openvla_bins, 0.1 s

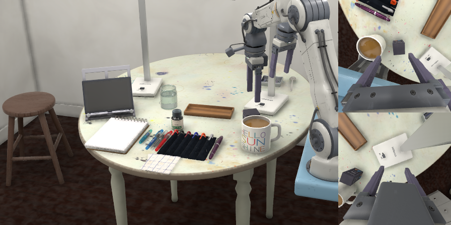R 405 -150 1923, -4 83 56, 84 -28 46, 60. L 283 -65 1752, 5 90 44, -14 -43 89, 80. Camera 873, -5 -90 -43

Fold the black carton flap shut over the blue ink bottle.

128 128 128 128 128 128 193 128 128 128 128 128 128 255
